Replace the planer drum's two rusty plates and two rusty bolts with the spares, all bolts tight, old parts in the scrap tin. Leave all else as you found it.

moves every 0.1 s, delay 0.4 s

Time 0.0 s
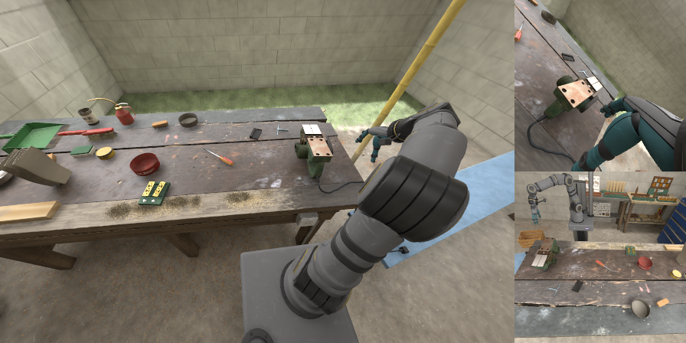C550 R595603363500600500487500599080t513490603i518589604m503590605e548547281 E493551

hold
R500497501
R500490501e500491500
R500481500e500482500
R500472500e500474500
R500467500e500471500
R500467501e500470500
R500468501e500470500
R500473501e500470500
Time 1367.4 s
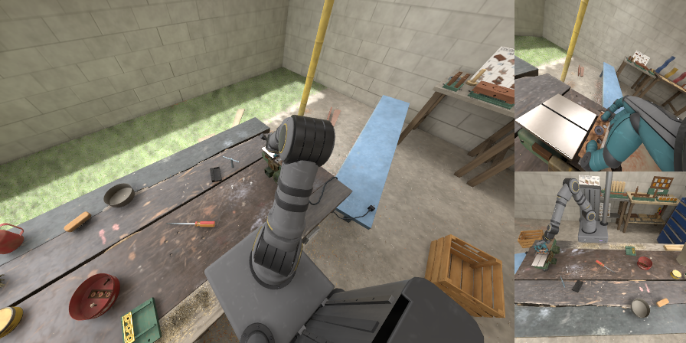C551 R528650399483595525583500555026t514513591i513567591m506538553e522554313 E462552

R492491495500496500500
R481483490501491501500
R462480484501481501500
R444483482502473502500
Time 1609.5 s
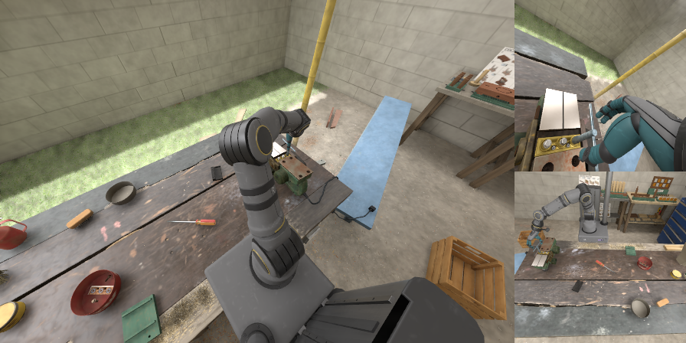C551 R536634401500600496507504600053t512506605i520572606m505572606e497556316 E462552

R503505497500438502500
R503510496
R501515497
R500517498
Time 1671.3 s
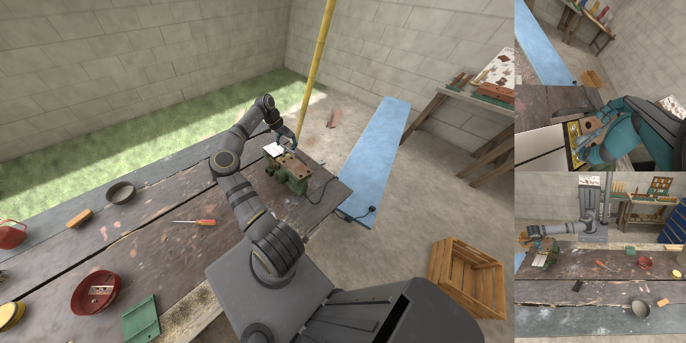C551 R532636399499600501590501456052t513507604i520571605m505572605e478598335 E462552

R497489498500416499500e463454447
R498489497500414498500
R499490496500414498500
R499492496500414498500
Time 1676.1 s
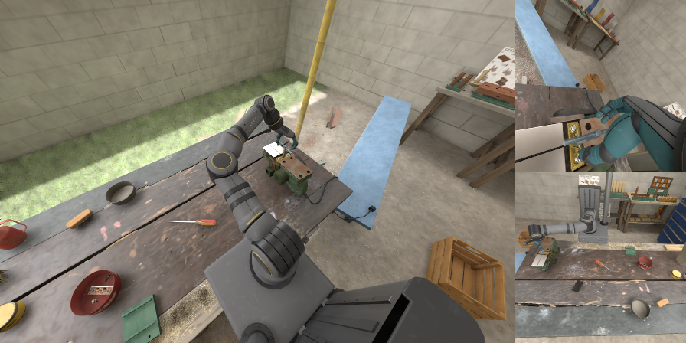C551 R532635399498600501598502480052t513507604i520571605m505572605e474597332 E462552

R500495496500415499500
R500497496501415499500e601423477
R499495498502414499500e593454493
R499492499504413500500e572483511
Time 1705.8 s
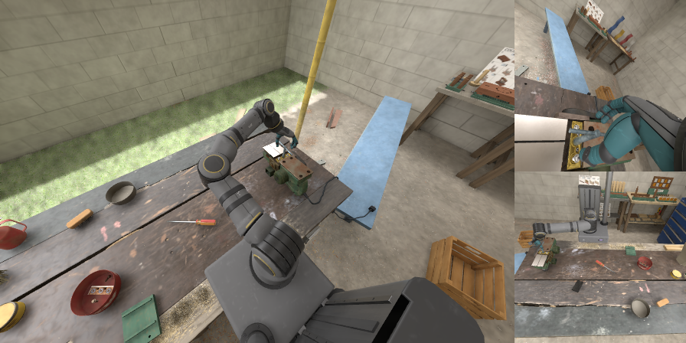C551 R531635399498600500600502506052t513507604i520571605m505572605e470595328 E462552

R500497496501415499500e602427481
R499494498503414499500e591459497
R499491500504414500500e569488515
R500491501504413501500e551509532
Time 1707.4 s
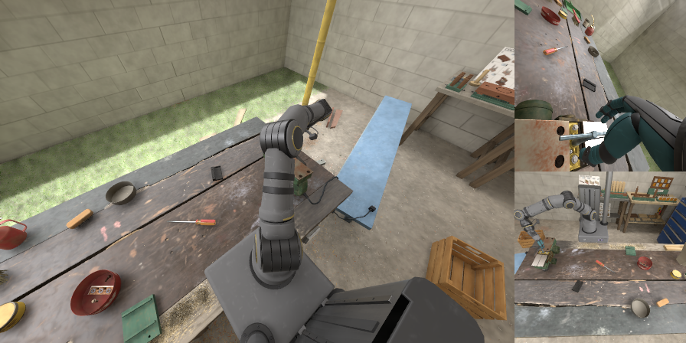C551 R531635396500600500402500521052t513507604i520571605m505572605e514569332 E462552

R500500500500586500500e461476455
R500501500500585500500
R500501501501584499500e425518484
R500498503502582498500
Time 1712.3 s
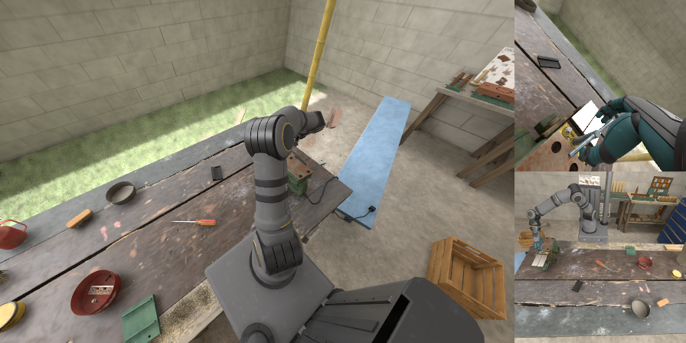C551 R530637397501600499446501584052t513507604i520571605m505572605e505558320 E462552

R500492506503582496500
R499493506502584496500
R500496503501586496500e479591537
R502499501500587497500e511571546
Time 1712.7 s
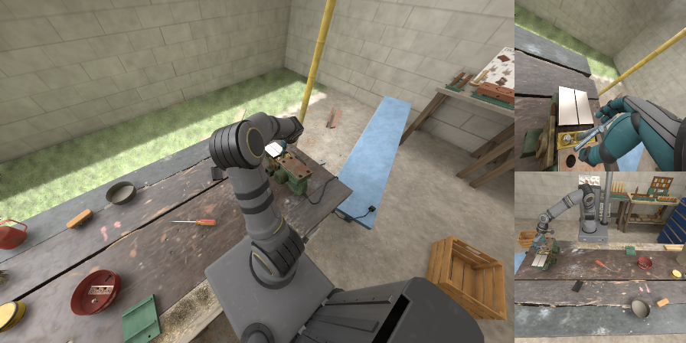C551 R531639397498600496530504595052t513507604i520571605m505572605e487559313 E462552

R503501499499587497500
R504502498499586497500
R503502497498567497500
R503501497498542498500
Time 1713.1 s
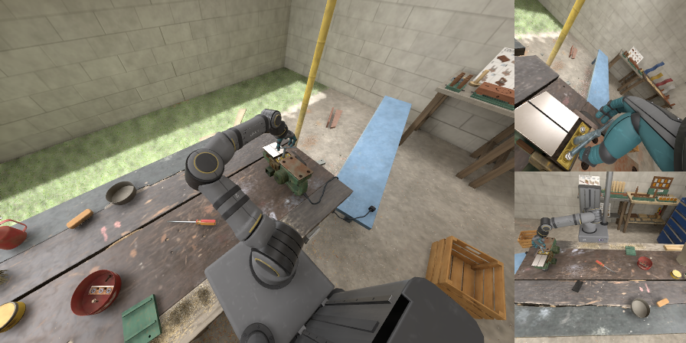C551 R531637399497600499592503540052t513507604i520571605m505572605e466586321 E462552

R501500497498520499500
hold
hold
hold
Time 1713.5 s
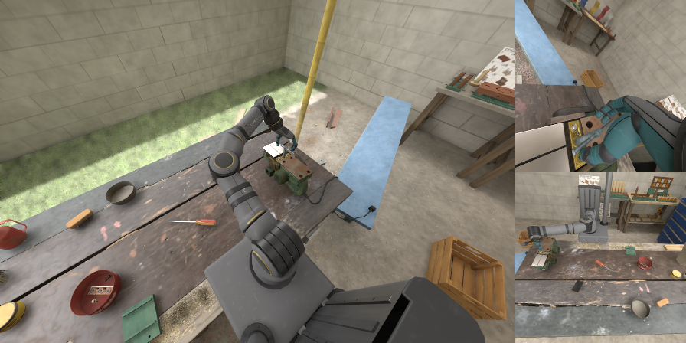C551 R532637399499600501590501456052t513507604i520571605m505572605e478599335 E462552

hold
R499499501500475501500e476499486
R499497501500450501500
R497494501500429500500e444484456
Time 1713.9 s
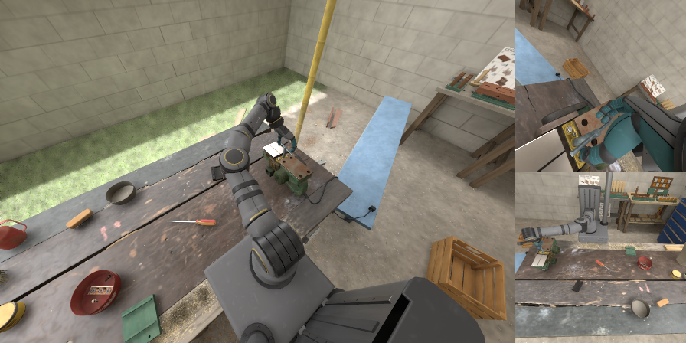C551 R532637398501600500581499441052t513507604i520571605m505572605e483599338 E462552

R497490499500419499500e450469449
R498489498500416498500e466452448
R499488497500414498500e490430451
R499489496501414498500e522410455
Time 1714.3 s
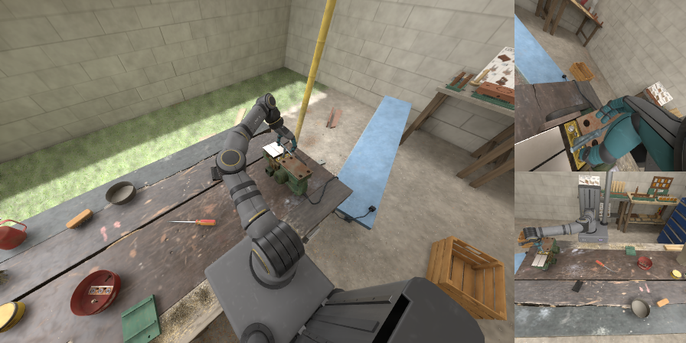C551 R532637398499600500590501456052t513507604i520571605m505572605e478599335 E462552

R500491496501414498500
R500496495501415499500
R500497496501415499500e602427481
R500495498502414499500e590458497
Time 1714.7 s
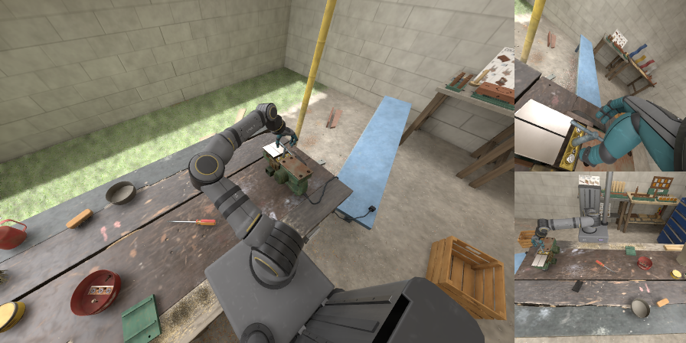C551 R531634399498600499592502538052t513507604i520571605m505572605e466587321 E462552

R500491500504414500500e569487516
R500491501504413501500e551509532
R501494500503413502500e542524545
R502497499502413503500e539537551
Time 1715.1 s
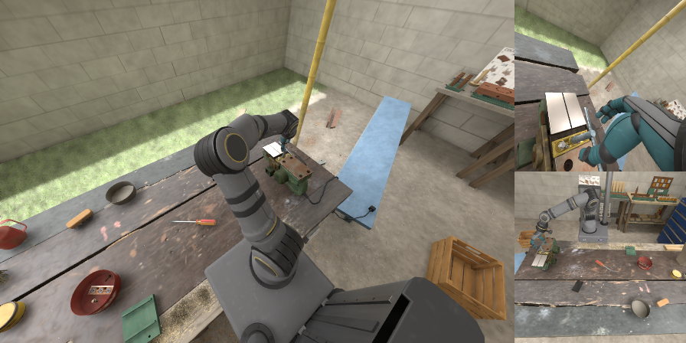C551 R531634397499600496529504596052t513507604i520571605m505572605e487558312 E462552

R503500498500418503500
R503505497499439503500
R503510497499463502500
R502515497
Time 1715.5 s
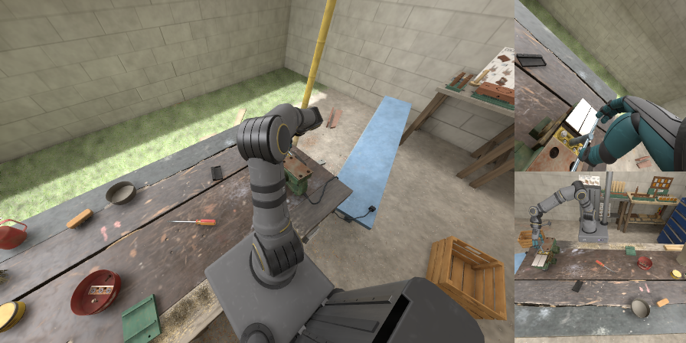C551 R530632397502600499443503582052t513507604i520571605m505572605e505557318 E462552

R501517498
R500514499
hold
hold
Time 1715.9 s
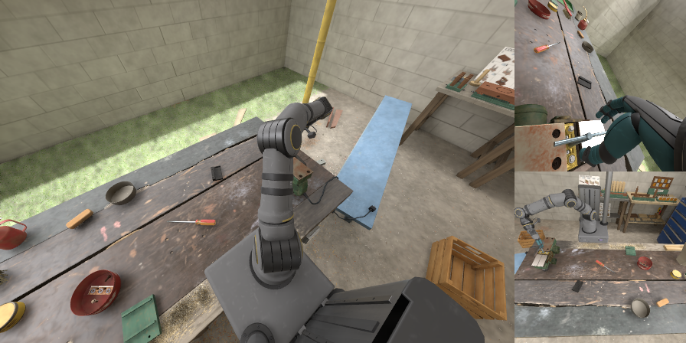C551 R531632397501600500403501525052t513507604i520571605m505572605e513567330 E462552

hold
hold
hold
R499500501500516500500
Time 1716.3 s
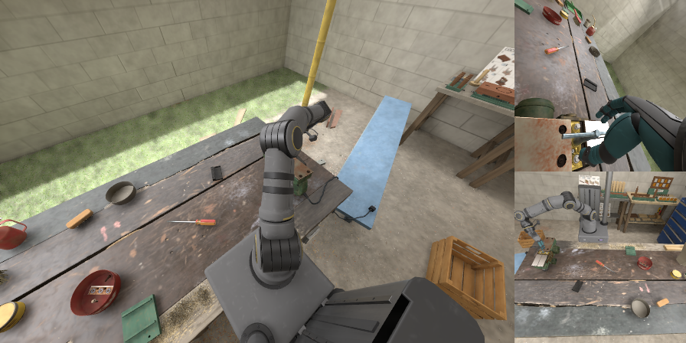C551 R531637396500600500402500520052t513507604i520571605m505572605e514569332 E462552

R499500501500533500500
R498499501500547500500
R498499500500554500500e477471470
R499499501500556500500
R499499501500557500500
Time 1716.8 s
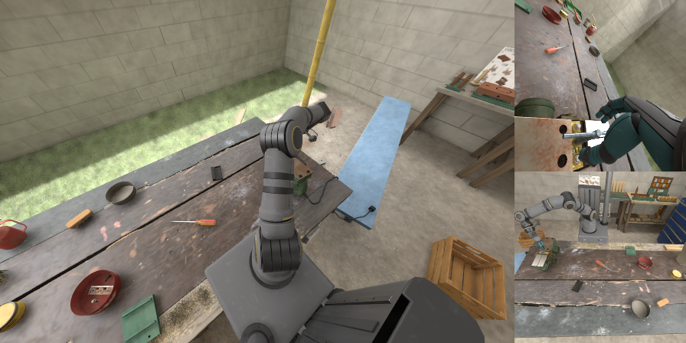C551 R531637396500600500402500522052t513507604i520571605m505572605e514569332 E462552

R499499501501557500500
R499499501501557500500
R499500501501557500500e471488473
R500500501500557500500
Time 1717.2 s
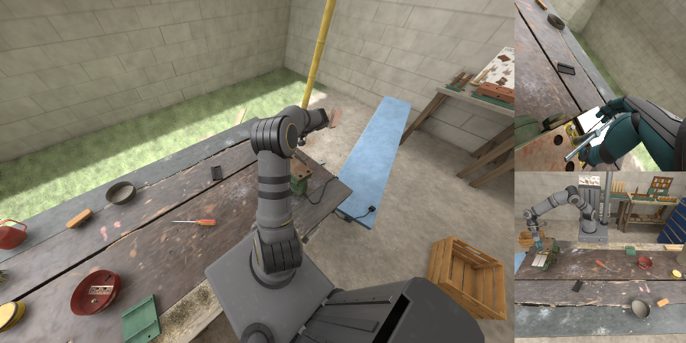C551 R531637397500600499426501567052t513507604i520571605m505572605e508561324 E462552

R500501502500557499500
R500500503500557499500e435525498
R500498504501557498500
R500496504502557498500
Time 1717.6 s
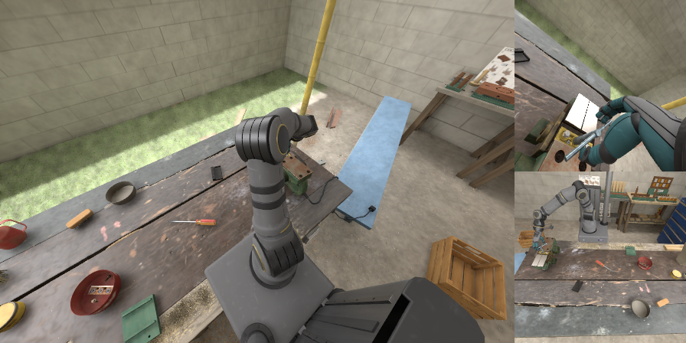C551 R530637397500600499476501597052t513507604i520571605m505572605e501555314 E462552

R499495504502557498500
R499496503501557498500
R500498503500557498500e464576522
R501500502500557498500
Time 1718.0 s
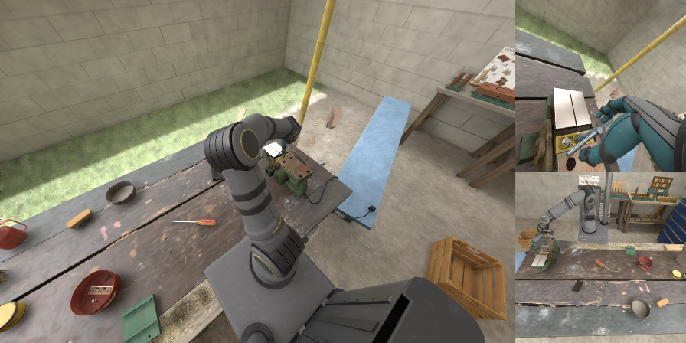C551 R531638397499600498535502594052t513507604i520571605m505572605e485559313 E462552

R502501501500558499500
R502501500500558499500
R503501500500558499500
R503500499500558499500e533526537
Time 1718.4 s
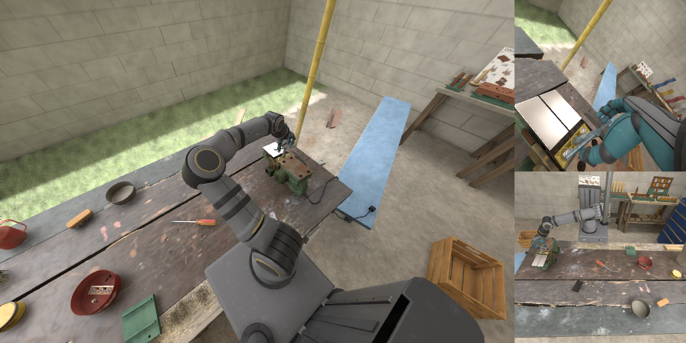C551 R531637398499600499581501558052t513507604i520571605m505572605e467580317 E462552

R503500499500558499500
R502500498500555499500
R502500498499541500500
hold
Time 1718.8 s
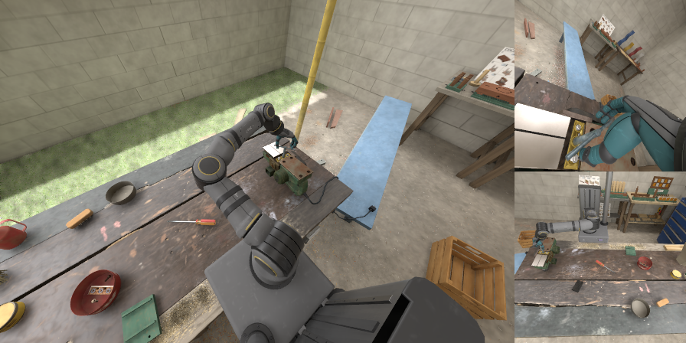C551 R531637398499600500600501503052t513507604i520571605m505572605e468595326 E462552

hold
hold
R500500500500501500500
hold
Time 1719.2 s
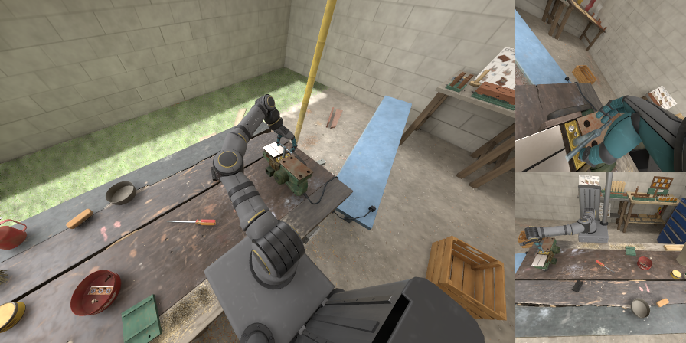C551 R532637398501600500586500448052t513507604i520571605m505572605e480600336 E462552

hold
R499499501501475500500
R498497502501450501500e454492468
R497494501500428500500
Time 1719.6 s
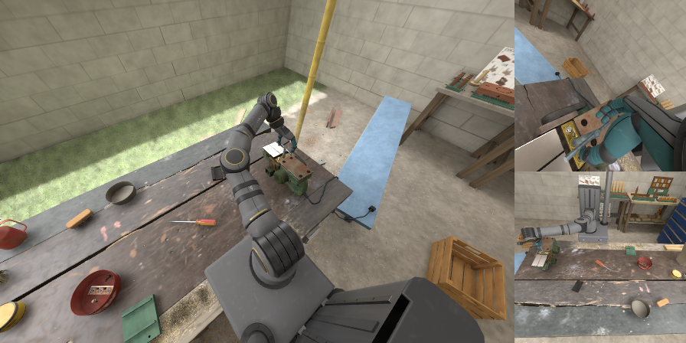C551 R532637398500600499580500441052t513507604i520571605m505572605e483600338 E462552

R497491499500419499500
R498489498500415498500e466451448
R498489497500414498500e490431451
R499489496501414498500
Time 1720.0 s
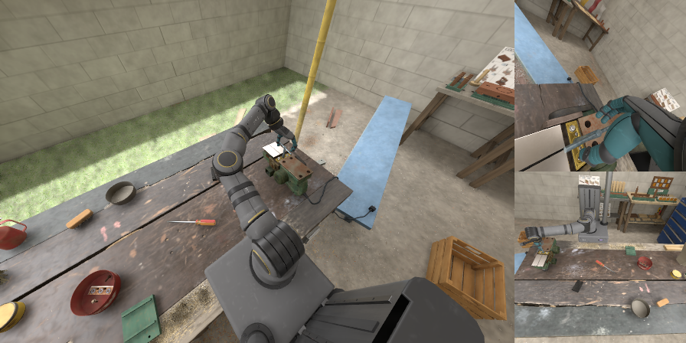C551 R532637399499600500593501464052t513507604i520571605m505572605e478599335 E462552

R500492496501415498500
R501496495501416499500
R500497496501415499500e601427481
R499494498502414499500e590459497
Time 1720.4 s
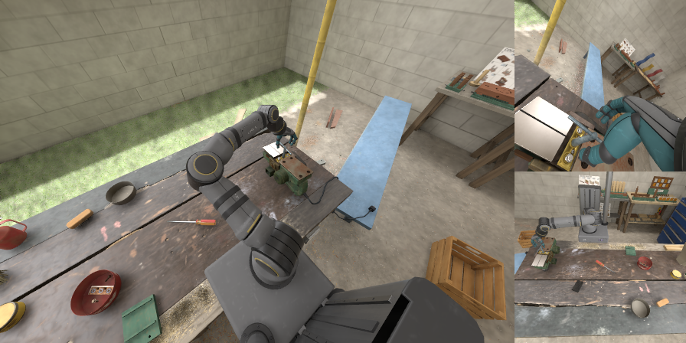C551 R531634399498600499587502549052t513507604i520571605m505572605e466587321 E462552

R499491500504413500500e568488516
R500491500504413501500e551509532
R502494500503413502500e542525545
R503497499502413503500e540537551
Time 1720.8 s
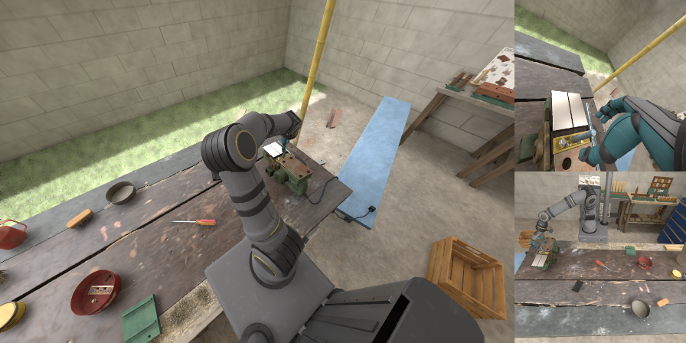C551 R531634397499600496518504598052t513507604i520571605m505572605e487558312 E462552

R503500498500418503500
R503505497499439503500
R502510497499463502500
R501515498
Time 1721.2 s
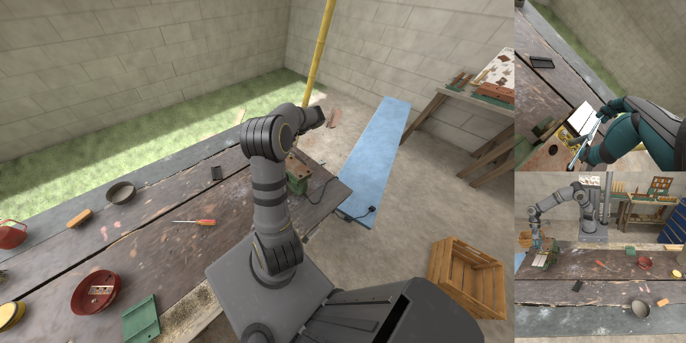C551 R530632397503600499434502575052t513507604i520571605m505572605e505557318 E462552

R500517499
R500514500
R500509500
hold
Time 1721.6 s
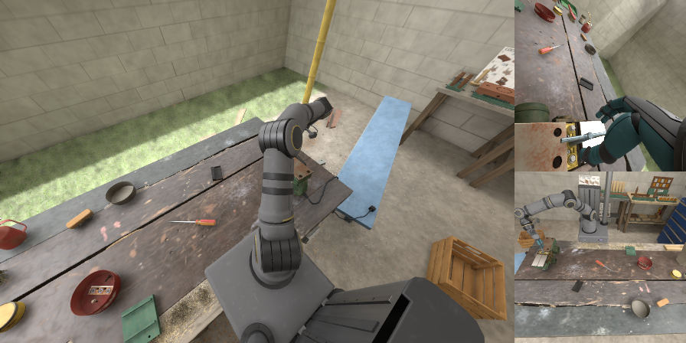C551 R531633397501600500403501522052t513507604i520571605m505572605e514567330 E462552

hold
hold
hold
R499500500500517500500
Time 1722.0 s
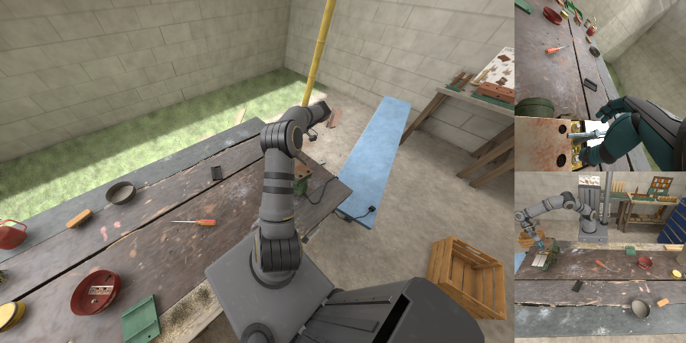C551 R531637396500600500402500519052t513507604i520571605m505572605e515569332 E462552

R499500501500533500500
R498499500500547500500e479472475
R498499500500554500500
R498499501500556500500
R499499501500557500500
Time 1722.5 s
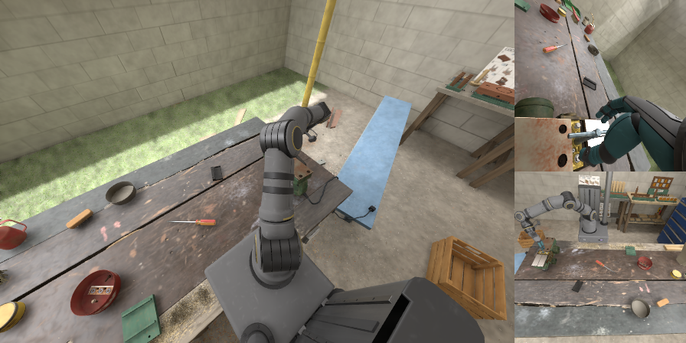C551 R531637396501600500403501526052t513507604i520571605m505572605e514569332 E462552

R499499501501557500500
R499499501501557500500e475483468
R499500501501557500500
R499500501500557500500
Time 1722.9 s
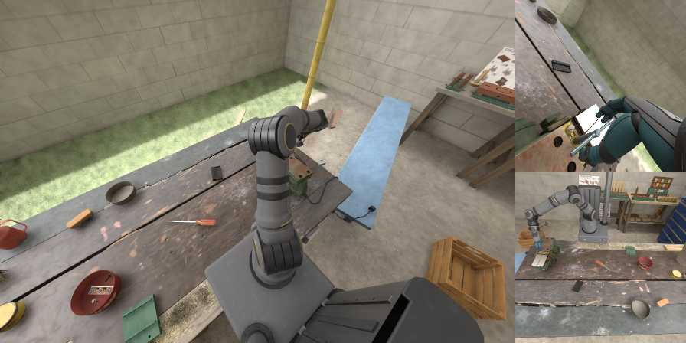C551 R531637397500600499431501572052t513507604i520571605m505572605e508561324 E462552

R500500502500557500500e451509489
R500500503500557499500
R500499504501557498500
R499497504501556498500
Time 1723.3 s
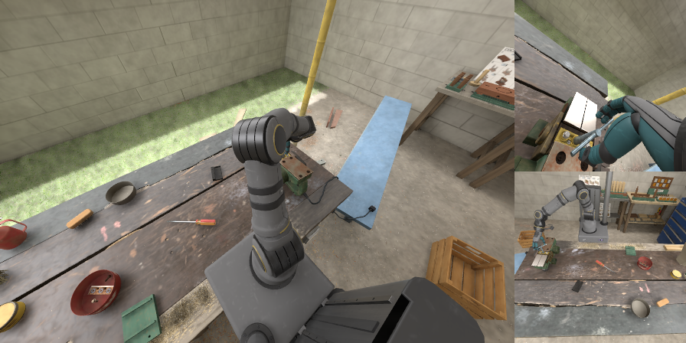C551 R530637397500600499484501599052t513507604i520571605m505572605e501555315 E462552

R499496504502557498500
R500496503501557498500
R501498502501557498500e463576522
R501499502500558498500
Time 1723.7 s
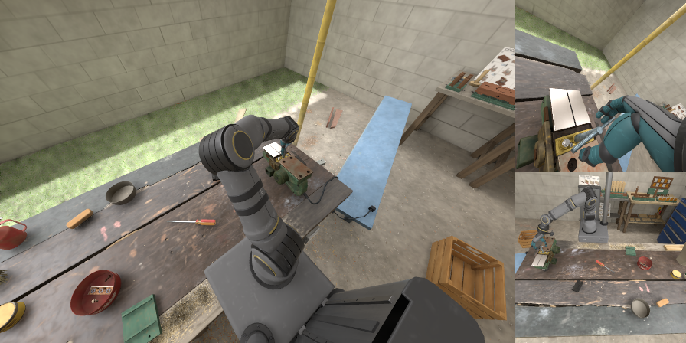C551 R531638397499600498542502591052t513507604i520571605m505572605e485560313 E462552

R501500501500558498500
R502501501500558499500
R503501500500558499500
R503501499500558499500
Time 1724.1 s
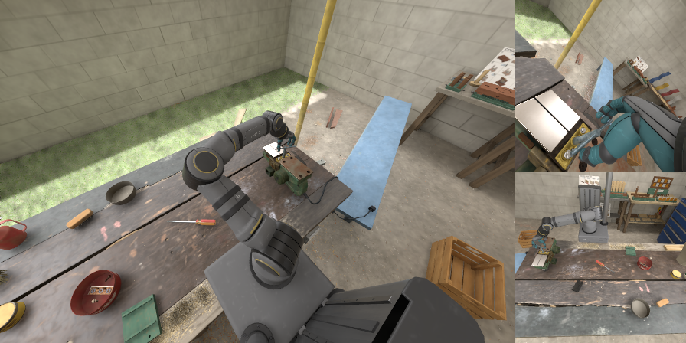C551 R531637398499600500585501552052t513507604i520571605m505572605e467580317 E462552

R503500499500558499500e541517535
R502500498500555499500
R502499499500541500500
hold
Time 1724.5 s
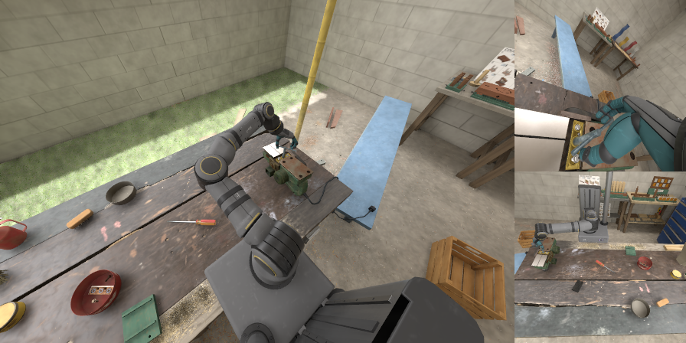C551 R531637399499600500600501495052t513507604i520571605m505572605e468595326 E462552

R501499499
hold
hold
hold
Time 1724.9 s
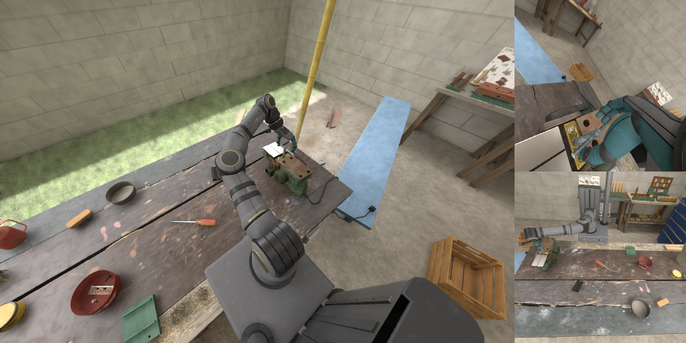C551 R532637398501600500584500445053t512506604i520571605m506572605e480600336 E462552

hold
R499499501500475500500
R498498501500450500500e456493471
R497495501500429500500
